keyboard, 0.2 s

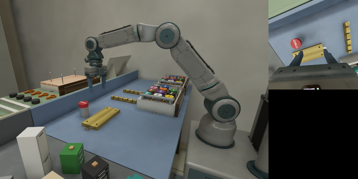R -194 222 721, 1 100 0, 63 0 77, 72. Base. Camera 363, 0 30 95, 100 -2 0

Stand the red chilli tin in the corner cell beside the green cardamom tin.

> a36 f2 s25 e7
